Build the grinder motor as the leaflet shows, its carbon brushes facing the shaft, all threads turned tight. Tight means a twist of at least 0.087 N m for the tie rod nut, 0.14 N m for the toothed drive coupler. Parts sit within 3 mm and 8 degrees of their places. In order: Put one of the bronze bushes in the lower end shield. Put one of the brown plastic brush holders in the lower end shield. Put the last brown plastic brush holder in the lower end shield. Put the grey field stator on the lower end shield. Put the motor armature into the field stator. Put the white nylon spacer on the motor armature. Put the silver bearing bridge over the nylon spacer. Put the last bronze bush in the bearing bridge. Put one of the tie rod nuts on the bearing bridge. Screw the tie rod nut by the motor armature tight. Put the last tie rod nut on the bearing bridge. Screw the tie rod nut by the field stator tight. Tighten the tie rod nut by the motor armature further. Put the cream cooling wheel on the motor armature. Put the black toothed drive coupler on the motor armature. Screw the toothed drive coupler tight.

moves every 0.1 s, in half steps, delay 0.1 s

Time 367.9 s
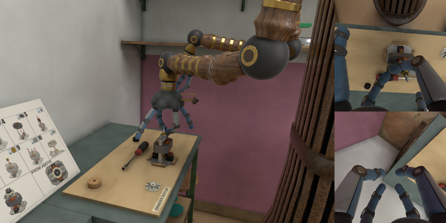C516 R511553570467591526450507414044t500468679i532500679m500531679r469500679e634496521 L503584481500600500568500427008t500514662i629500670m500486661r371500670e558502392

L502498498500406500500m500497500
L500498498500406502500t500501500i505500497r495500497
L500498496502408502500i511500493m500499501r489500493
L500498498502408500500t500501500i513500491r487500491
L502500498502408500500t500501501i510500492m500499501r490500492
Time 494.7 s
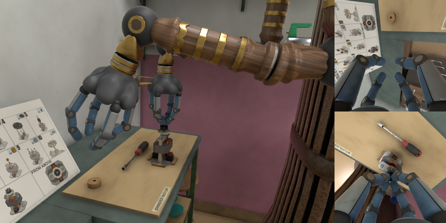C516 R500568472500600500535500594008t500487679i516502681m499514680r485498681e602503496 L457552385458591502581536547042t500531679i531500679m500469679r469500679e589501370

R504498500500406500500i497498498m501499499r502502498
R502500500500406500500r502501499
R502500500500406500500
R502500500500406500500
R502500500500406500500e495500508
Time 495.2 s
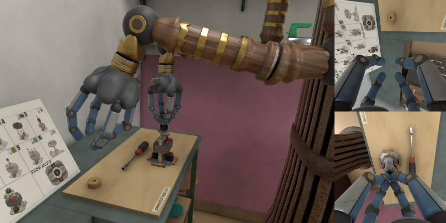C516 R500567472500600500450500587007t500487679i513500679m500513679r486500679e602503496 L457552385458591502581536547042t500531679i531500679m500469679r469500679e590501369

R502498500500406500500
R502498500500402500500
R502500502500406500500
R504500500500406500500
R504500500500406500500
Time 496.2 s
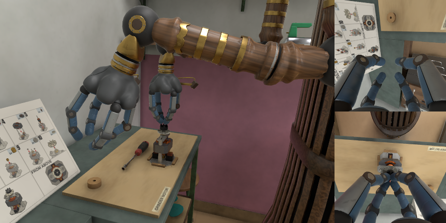C516 R500567472500600500426500433007t500487679i513500679m500513679r486500679e602503497 L457552385458591502581536547042t500531679i531500679m500469679r469500679e590501369

R502500500500406500500
R502500500500406500500
R502498500500406500500
R504498500500406500500
R504498500500406500500
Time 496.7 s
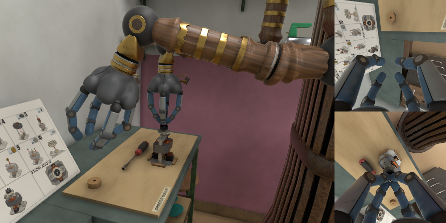C516 R500567472500600500506500400007t500487679i513500679m500513679r486500679e601503497 L457552385458591502581536547042t500531679i531500679m500469679r469500679e590501369

R502500500500408502500
R502500502500408502500e497498508
R502500502500406500500
R502502500500418500500
R502508502500454500500
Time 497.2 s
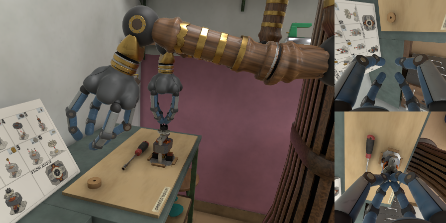C516 R500567472500600500581500441007t500487679i513500679m500513679r486500679e601503498 L457552385458591502581536547042t500531679i531500679m500469679r469500679e590501369

R504514500
R504516500
R504518502500512502500
R504518502500548500500r500501500
R506518504500580498500
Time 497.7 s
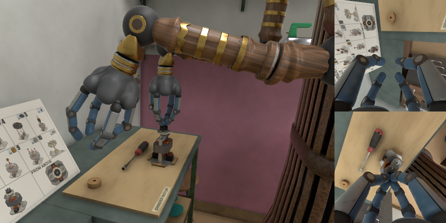C516 R500569471499600500584500445006t500487679i513500678m500513678r487499679e601503498 L457552385458591502581536547042t500531679i531500679m500469679r469500679e590501369

R504518504500594498500i499500501
R504518504500596498500
R506518502500596498500t500500501m500499501
R506518502500596500500
R506518502500596500500
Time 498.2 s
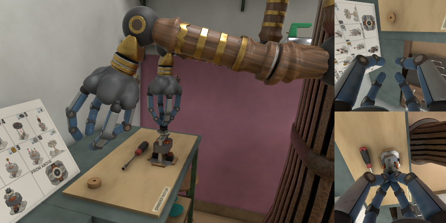C516 R500569471499600500513500401006t500488679i512499679m500513679r487500679e601503497 L457552385458591502581536547042t500531679i531500679m500469679r469500679e589501370

R506518502500596498500i501501501
R506518502498596498500
R506518502498596500500
R506518500500596500500i501501500
R506518500500596500500m499500500
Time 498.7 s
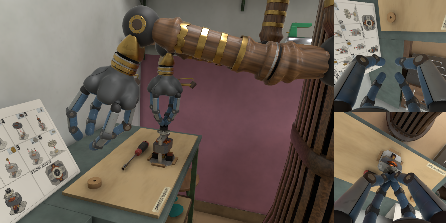C516 R500569472499600500430500428005t500488679i512499679m500512679r487500679e601503497 L457552385458591502581536547042t500531679i531500679m500469679r469500679e589501370

R506518500498596500500t500499500
R506518500498596500500m499501500r500499500
R504518500500596500500
R504518500500596500500m499501500
R504518500498596500500
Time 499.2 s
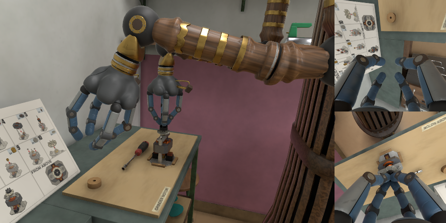C516 R500569472500600501400500509006t500487679i513500679m500512679r487500679e601503496 L457552385458591502581536547042t500531679i531500679m500469679r469500679e589501370

R504518500498596500500r501500500e501500508
R504518500500596500500t500499501
R504518500500596502500
R502518500500596502500
R502518500500596502500
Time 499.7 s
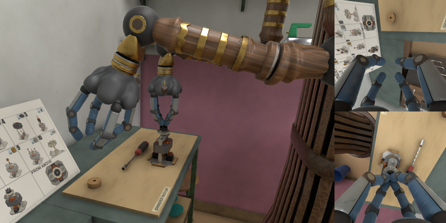C516 R500569472500600500452500588006t500487679i513500679m500513679r487500679e601503496 L457552385458591502581536547042t500531679i531500679m500469679r469500679e589501370

R502518500500596502500
R502516502500596502500
R502516502500596500500m499501501r501499501
R502516502500594500500
R502516502500564502500
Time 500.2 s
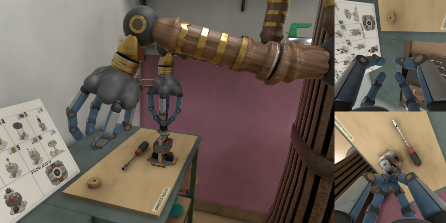C516 R500569471501600500530500595006t500487679i513500679m500513679r487500679e601503496 L457552385458591502581536547042t500531679i531500679m500469679r469500679e589501370

R502518502500526502500t500499501
hold
hold
R502502504
R502490504502494500500
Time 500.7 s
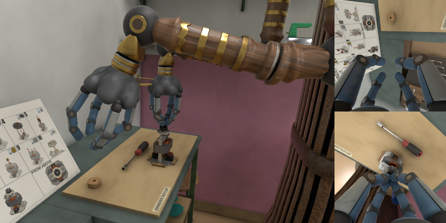C516 R500569471500600500548500588006t500487679i513500679m500513679r487500679e601503496 L457552385458591502581536547042t500531679i531500679m500469679r469500679e589501370

R502488500500462500500
R504492498500426502500t500501499m500499499r501500499
R506496500500410502500m501499499
R506498500500406500500r500501499
R504500500500406500500
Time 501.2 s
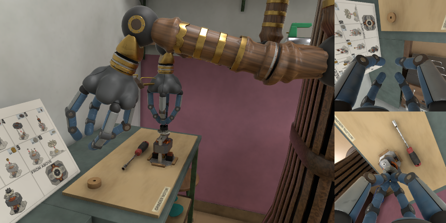C516 R500567472500600500494500600007t500487679i513500679m500513679r487500679e602503496 L457552385458591502581536547042t500531679i531500679m500469679r469500679e590501369

R500500500500406500500
R500500502500406500500
R502500502500406500500
R502500500500408500500
R502498500500408500500
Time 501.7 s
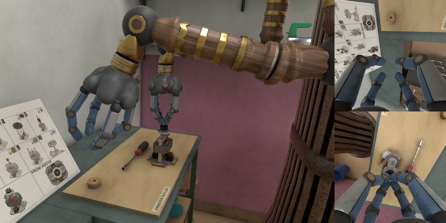C516 R500568472500600500418500558007t500487679i513500679m500513679r487500679e602503496 L457552385458591502581536547042t500531679i531500679m500469679r469500679e590501369

R504498500500406500500
R504500500500406500500e495500508
R502500500500406500500
R502500500500400500500
R502500502500404500500
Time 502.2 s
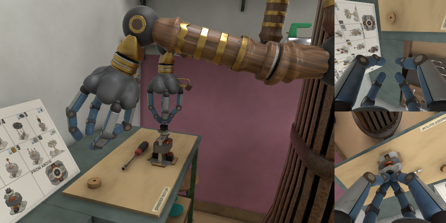C516 R501567472500600500404500473007t500487679i513500679m500513679r487500679e601503497 L457552385458591502581536547042t500531679i531500679m500469679r469500679e590501369

R502500502500408500500
R502498500500408502500
R502498500500406502500
R502500500502406500500
R502500500502406500500
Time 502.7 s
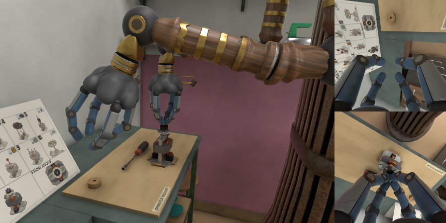C516 R500567472500600500469500405007t500487679i513500679m500513679r487500679e601503497 L457552385458591502581536547042t500531679i531500679m500469679r469500679e590501369

R502498500500406500500
R504498500500406500500
R504500500500406500500
R502500500500408500500
R502498500500408500500
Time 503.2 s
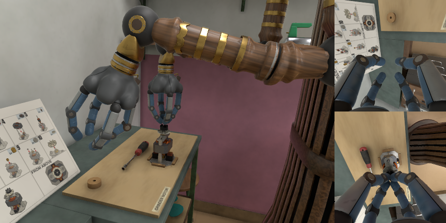C516 R501568472500600500547500412007t500487679i513500679m500513679r487500679e601503497 L457552385458591502581536547042t500531679i531500679m500469679r469500679e590501369

R502498502500406502500
R502506502500430502500
R504514500500470500500
R504520500
R502520500
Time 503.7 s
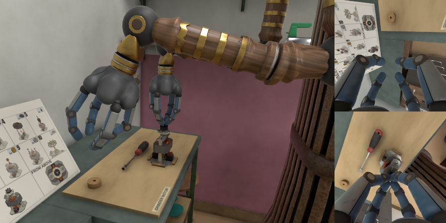C516 R500569471500600500588500452006t500487679i513500679m500513679r487500679e601503498 L457552385458591502581536547042t500531679i531500679m500469679r469500679e590501369

R504528502
R506538504
R506542504500526498500
R504542504500564498500i499499501m500499501
R506542504498588498500r501499501
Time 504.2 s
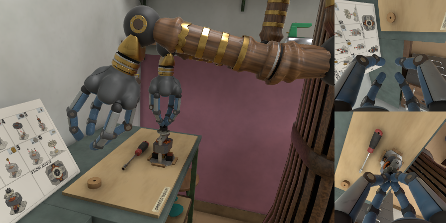C516 R500569471499600500580501440006t500487678i513500678m500513678r487500679e601503497 L458552385458591502581536547042t500531679i531500679m500469679r469500679e589501370

R506542504498596498500e503502510
R506542504498598498500r501500500
R506542504500598498500
R506542504500598498500r501500500
R506542504498596498500
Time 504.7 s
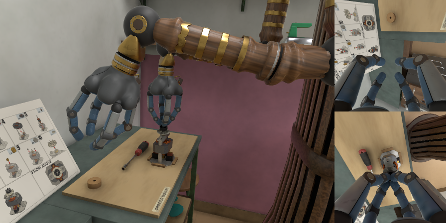C516 R500569471499600501494501400006t500487679i513500679m500512679r487500679e601503497 L458552385458591502581536547042t500531679i531500679m500469679r469500679e589501370

R506542504498596498500t500500501i499500501
R506542504498596498500
R506542504498596500500m500501501
R506542502498592500500
R504542500498570500500m500501500
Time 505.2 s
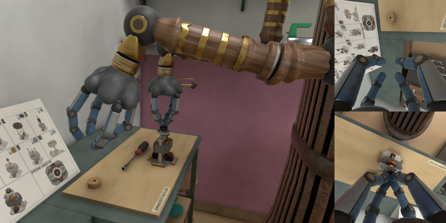C516 R500569471499600500424500435005t500487679i513500679m500512679r487500679e601503496 L458552385458591502581536547042t500531679i531500679m500469679r469500679e589501370

R504542496500548498500r501500500
R502542494500540500500
R503542492498544500500i501502501r501499500
R503542492498566500500
R503540492498586500500t500498501i502504501m498501501r500498500
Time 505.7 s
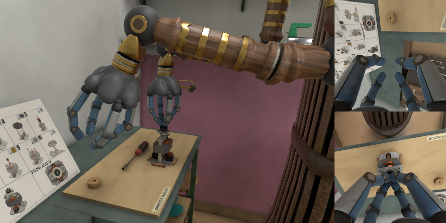C516 R500569471500600501403500477005t500488678i511498679m501512678r488501678e600503495 L458552385458591502581536547042t500531679i531500679m500469679r469500679e589501370

R502540494498596502500t500497501i503504501
R502540494498598502500
R502540496498598500500t500497502i503505501m497502501r499497501
R504540496498598500500t500496502i503507501
R504540496498598500500m496502502r500495502
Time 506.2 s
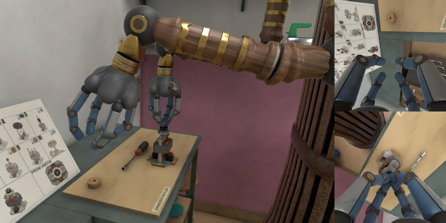C516 R500570471500600501426499568005t500488678i513496678m502513678r488503678e600503495 L458552385458591502581536547042t500531679i531500679m500469679r469500679e589501370

R504540498496598500500i502508501r499494502
R506538498496598500500t500496503i501508501r498493502
R508538497496598500500t500501500i499502500m494503503r496493503
R510538497498598500500i497499499m493504504
R512536497498586498500t500501500r496496502
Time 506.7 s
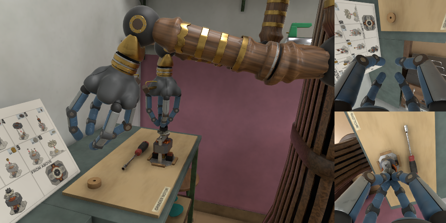C516 R499570471499600501499499600004t500486679i517501680m503509676r489499678e600503495 L457552385458591502581536547042t500531679i531500679m500469679r469500679e589501370

R512534495496566498500i496499498m492508506r496498502
R512534493496544500500m491510507r495498502
R512532493498528500500m490512508r494497503
R512532493498516498500t500502499m489514509
R510532493498510498500t500503499m488515510r493496504
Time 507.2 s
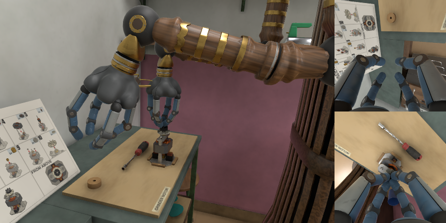C516 R499570471499600501545500589001t500486680i517499681m504506675r490501678e600503495 L457552385458591502581536547042t500531679i531500679m500469679r469500679e589501370

R512532493498508498500m487517510r492495504
R512534493i496501498m487519510r492494504
Rm486521510r491494503
Rt500503499m486522511r490493504
Rm485524511
R512534493498508498500t500502498m485525511r490492504
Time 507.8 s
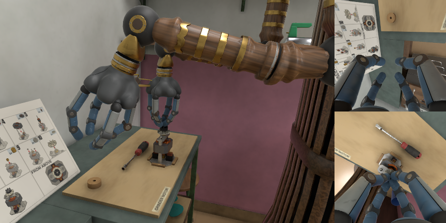C516 R498570471499600501548500588000t500487679i517499680m503507675r489502678e601503495 L457552385458591502581536547042t500531679i531500679m500469679r469500679e589501370

R514534493498518498500m485527512r490491505
R514534493498518496500m485528512r489490505
R515534491498510496500m484529512
R515534491498504498500t500501500m484531513r488489505
Rm483533513r488488506
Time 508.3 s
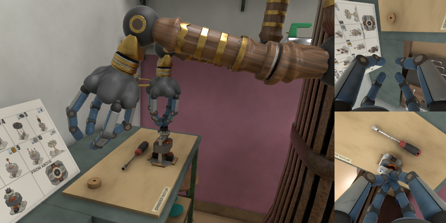C516 R498570471499600501557500582000t500488678i516499680m503507675r488503678e600503495 L457552385458591502581536547042t500531679i531500679m500469679r469500679e589501370

Rm483534513r488487506
R514534493t500500501r487486506
R516530497m482535513r487485506
R518524503t500499501m482536513r486484506
R518518503r486483506
R516510501t500499500i497501499m483537512r486483505
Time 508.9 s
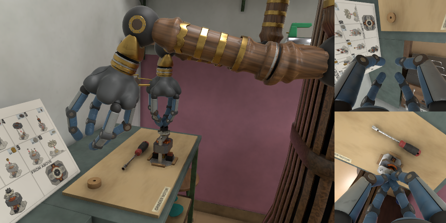C516 R499570472499600500556500583003t500488679i515499679m498511677r487502679e601503495 L457552385458591502581536547042t500531679i531500679m500469679r469500679e589501369

R514498499
R512486499m488534511r488483504
R510478497m499517506r492489503
R504468500m512482495r505506498
R502478502m514474492r509510496
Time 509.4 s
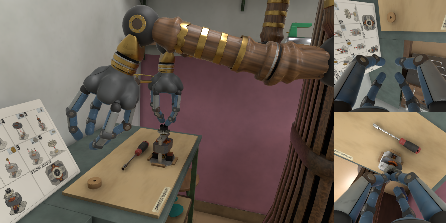C516 R501565472500600500557500582028t500488679i514500679m491535687r476488683e602503495 L457552385458591502581536547042t500531679i531500679m500469679r469500679e590501369

Rm511479492r509511496
hold
Rm502495498r503504499
Rr502502499
Rm499499500r502501499
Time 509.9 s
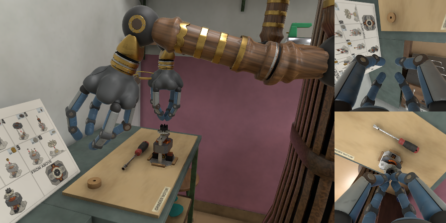C516 R500564472500600500557500582007t500488679i514500679m501514679r485499679e602503495 L457552385458591502581536547042t500531679i531500679m500469679r469500679e590501369

R503494510502500502500t500495500i504500499m499504500r497500499
R508478537506500506500t500488501i510500500m499509500r491501500
R512468567507500510500t500485500i515500500m499515500r486501500
R514472589507500510500t500483500i518500500m500517500r483501500
R513482603507500510500t500483499i518500500m500519500r482500500
R513486607507500509500t500484500i518500501m500518501r482500501
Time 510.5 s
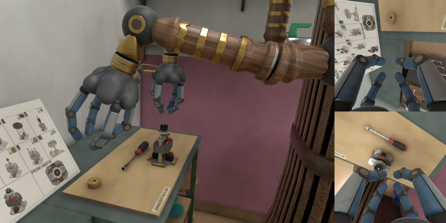C516 R502557490492599506557500582048t500466679i533500678m500533678r467500678e611503500 L457552385458591502581536547042t500531679i531500679m500469679r469500679e590501369

R515488605509500509500
R513488603509500511500i506500500m500506500
R515490605509500511500r498500500e535494520
R513490605507502509500e529494520
R513490605507500509500
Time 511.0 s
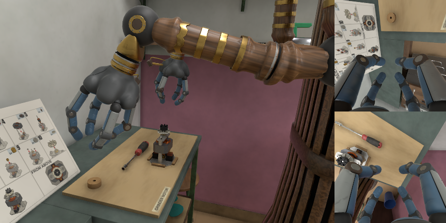C516 R506555517484598512557499582069t500455679i544500679m500544679r455500679e620502505 L457552385458591502581536547042t500531679i531500679m500469679r469500679e590501370

R515492605509500509500
R515494605509500511500
R513492603507500510500
R513492603509500511500
R515496603509502511500e513498509
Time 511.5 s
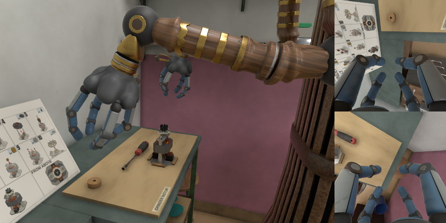C516 R509552546476595519557498582069t500455679i544500679m500544679r455500679e625501505 L457552385458591502581536547042t500531679i531500679m500469679r469500679e590501370

R515498601509502511500e513498509
R512502593511500513500e514496505
R511504571511500513500e516496503
R508502535e510498503
hold
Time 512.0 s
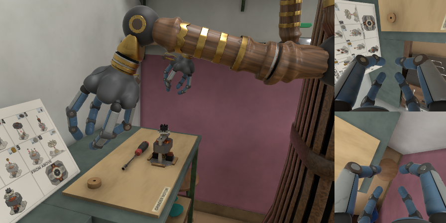C516 R512553570467591526558497582069t500455679i544500679m500544679r455500679e628500507 L457552385458591502581536547042t500531679i531500679m500469679r469500679e589501370

hold
hold
hold
hold
hold
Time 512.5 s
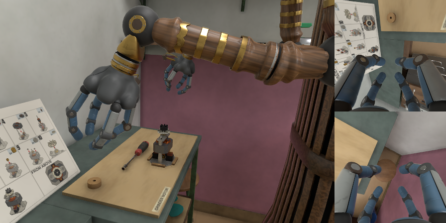C516 R511553570467590527558497582069t500455679i544500679m500544679r455500679e629500507 L457552385458591502581536547042t500531679i531500679m500469679r469500679e589501370

R500500496
hold
R502498498
hold
hold
hold
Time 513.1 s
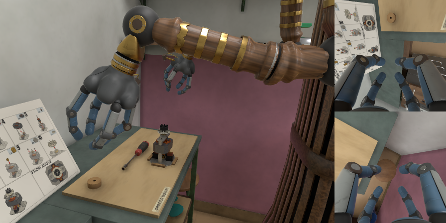C516 R511553570467590527558497582069t500455679i544500679m500544679r455500679e629500507 L457552385458591502581536547042t500531679i531500679m500469679r469500679e589501370

hold
hold
hold
hold
hold
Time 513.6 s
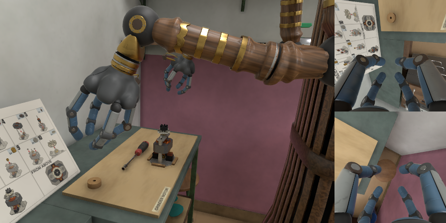C516 R511553570467590527558497582069t500455679i544500679m500544679r455500679e629500507 L457552385458591502581536547042t500531679i531500679m500469679r469500679e589501370

done
